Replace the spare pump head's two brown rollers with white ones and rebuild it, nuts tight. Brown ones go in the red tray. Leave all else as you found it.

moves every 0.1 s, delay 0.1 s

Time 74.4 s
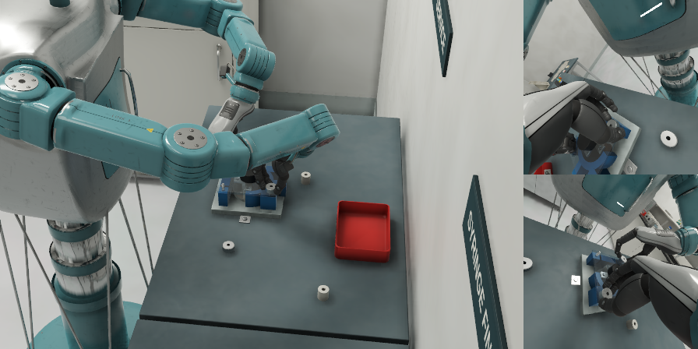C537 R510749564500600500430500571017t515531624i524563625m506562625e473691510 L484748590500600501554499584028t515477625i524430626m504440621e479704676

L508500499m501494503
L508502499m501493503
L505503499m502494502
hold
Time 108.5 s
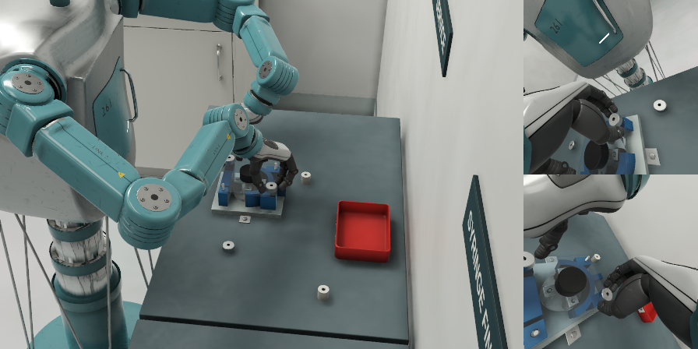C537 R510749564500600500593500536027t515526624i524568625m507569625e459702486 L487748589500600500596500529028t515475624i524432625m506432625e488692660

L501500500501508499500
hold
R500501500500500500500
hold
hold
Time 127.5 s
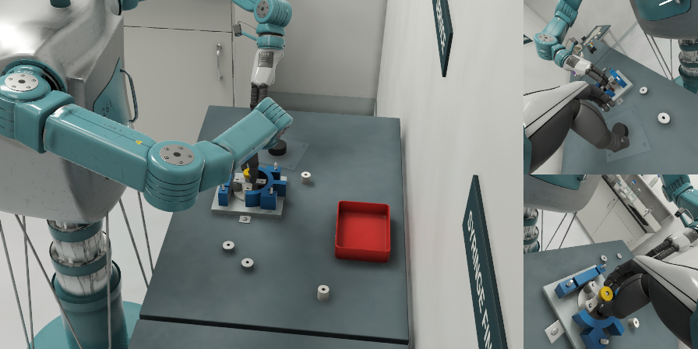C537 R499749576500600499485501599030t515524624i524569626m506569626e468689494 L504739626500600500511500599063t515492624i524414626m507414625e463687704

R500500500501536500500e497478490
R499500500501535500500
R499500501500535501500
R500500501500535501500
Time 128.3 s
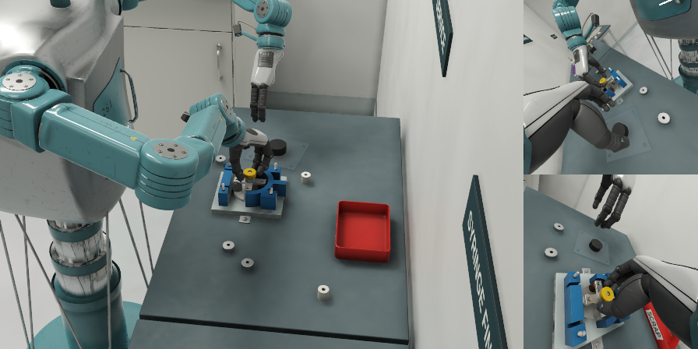C537 R498749576499600499583501555030t515524624i524569626m506569626e467687492 L504739626500600500511500599063t515492624i524414626m507414625e464687704

R501500501500555500500e514517544
R500501500500547500500
R500500500499536500500
R500500500499519500500
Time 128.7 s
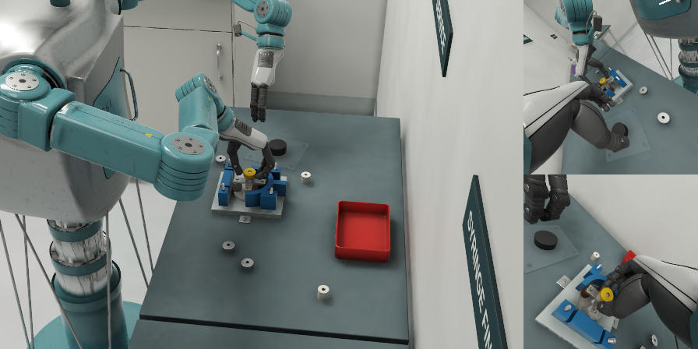C537 R498749577500600501598501481030t515524624i524569626m506569626e472694508 L504739626500600500511500599063t515492624i524414626m507414625e464687704

R500500500499506500500
hold
hold
R500501500t500502500i500498500m500498500
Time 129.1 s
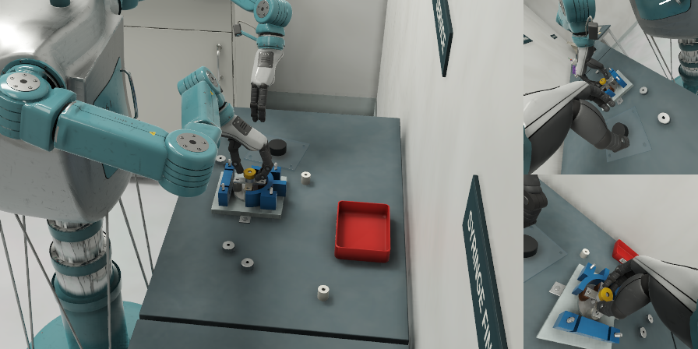C537 R498749577500600500594500465030t515524624i524569626m506569626e472696513 L504739626500600500511500599063t515492624i524414626m507414625e464686704

R500501500500499500500t500507500i500494500m500494500
R500500500500497500500t500510500i500494500
R500500500500494500500t499500500i500494500m500494500
R500500500500483500500t500501499i500498499m500498499e499491485
R500500500500470500500t500508498i499496499m500496498
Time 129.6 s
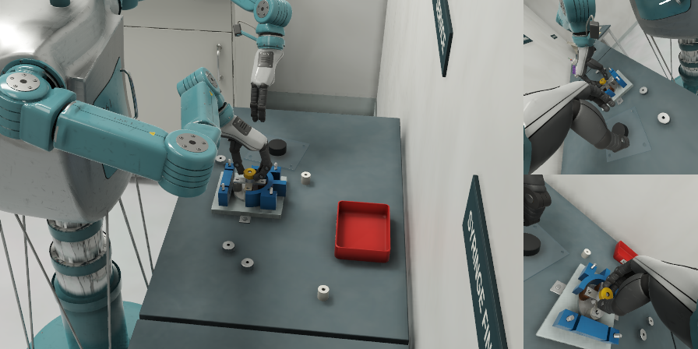C537 R498749577500600500595500469022t515528625i524564626m506565626e472696512 L504739626500600500511500599063t515492624i524414626m507414625e463686704

R499500499500457500500t501516496i499494498m500494497
R499500500501449500500t501519495i498492498m500492497e486483457
R500500500501445501500
R500500499500444501500
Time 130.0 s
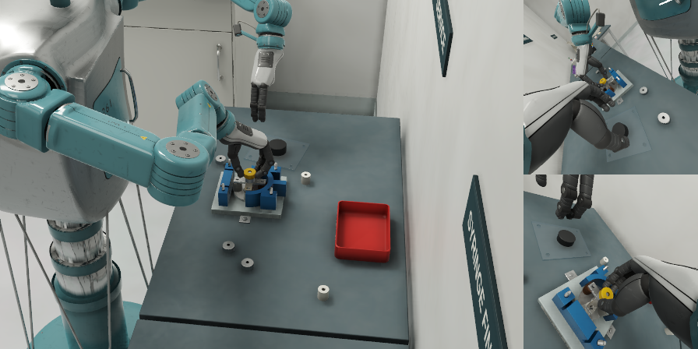C537 R498749577500600499597500526020t516529624i524564626m506564625e469690498 L504739626500600500511500599063t515492624i524414626m507414625e463686704

R500500500501452500500i499491497e494473483
R500500500501461500500
R500500500500465500500
R500500500500466500500
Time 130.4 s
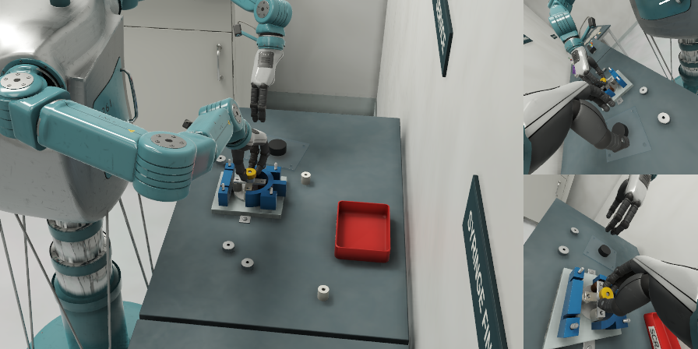C537 R498749576500600499557501582020t516529624i524564625m506564625e466679490 L504739626500600500511500599063t515492624i524414626m507414625e463686704

R501500500500467500500
R501500500500468500500e501521503
R501500500500464500500e501538507
R501500500500455500500e505540520
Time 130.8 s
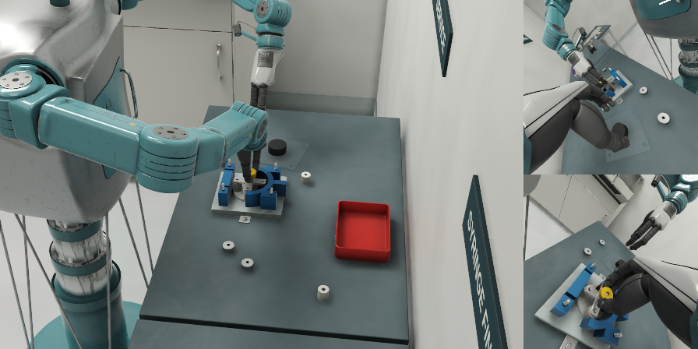C537 R498749576500600499513501599019t516529625i524563625m506564625e467680491 L504739626500600500511500599063t515492624i524414626m507414625e463687704

R501500500500447500500
R500500500500443500500
R500500500500442500500
R500500500500442501500e515496559
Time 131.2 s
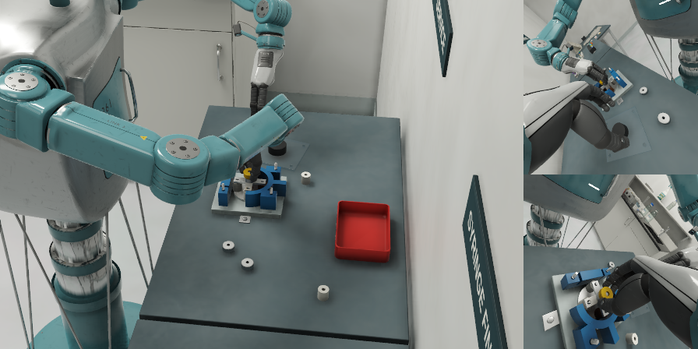C537 R498749577500600500444500583019t517529624i524564625m506564625e471691504 L504739626500600500511500599063t515492624i524414626m507414625e463686704

R500500500499445500500
R500500500499453500500t498517495
R500500500499464500500
R500500500499480500500
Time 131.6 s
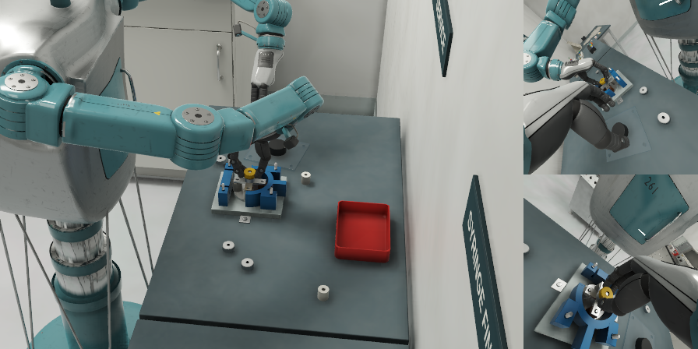C537 R498749577500600501402499520019t517529624i524564625m506564625e475690526 L504739626500600500511500599063t515492624i524414626m507414625e464687704

hold
hold
Rt499515495i498492498
R500500500499503500500t500507498i499496499m500496499
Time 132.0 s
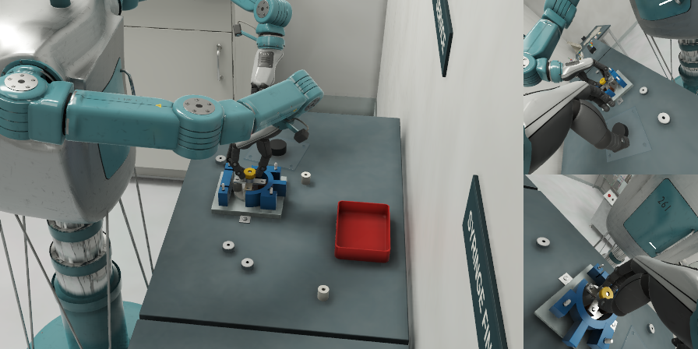C537 R498749577499600500400499503019t516530624i524564625m507564626e475690531 L504739626500600500511500599063t515492624i524414626m507414625e464687704

R500500500499515500500t501500500i500501500m500501500e500499487
R500500500500530500500t500499500
R500500500500543500500t500499500i500502500m500502500
R500500500500552500500t500498500i500502500m500502500e492505447
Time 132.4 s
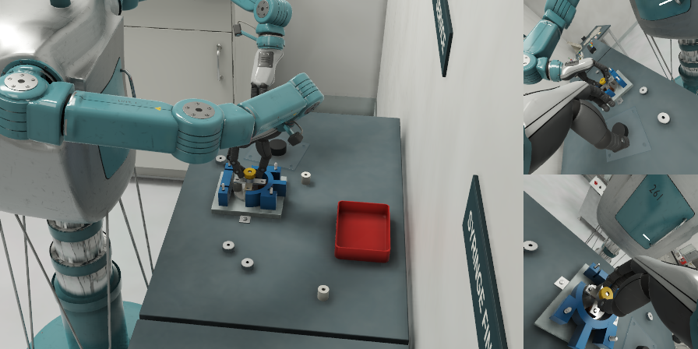C537 R498749577500600500403500525023t516528625i525565626m507566626e475690526 L504739626500600500511500599063t515492624i524414626m507414625e464687704

R500500499500556500500t500497500i500503500m500504500
R499500499500557500500t501496500i500503500e483499443
R499500499501557500500t500498500
R500500500501554500500e486477460
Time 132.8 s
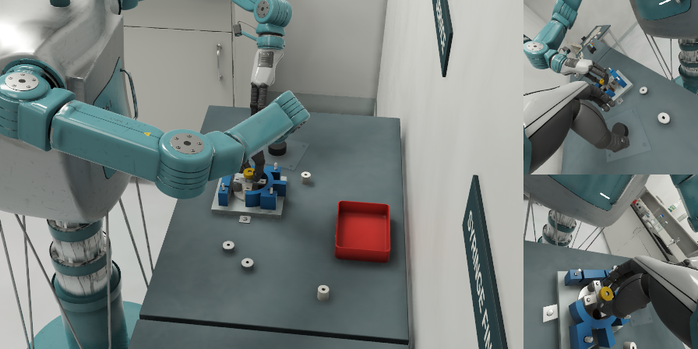C537 R499749577500600499450501586029t515525625i525569626m507569626e471691503 L504739626500600500511500599063t515492624i524414626m507414625e463687704

R500500500501545500500e493463476
R499499500500536500500i499500500e498461489
R499500500500532500500
R499500500501530500500
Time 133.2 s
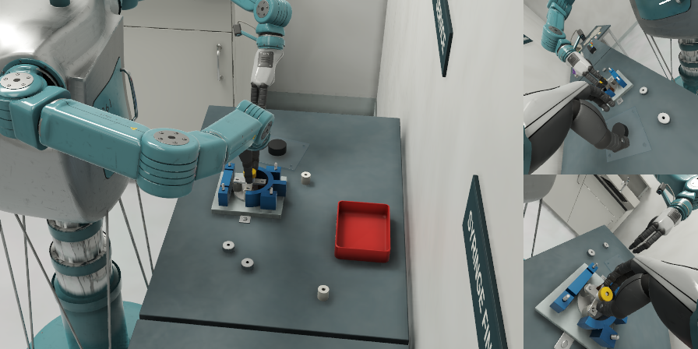C537 R498749576500600499515501599031t516524625i524570626m507570626e467679491 L504739626500600500511500599063t515492624i524414626m507414625e463687704

R499500500501530501500
R499500500500531501500
R501500501500533500500
R501500501500538500500
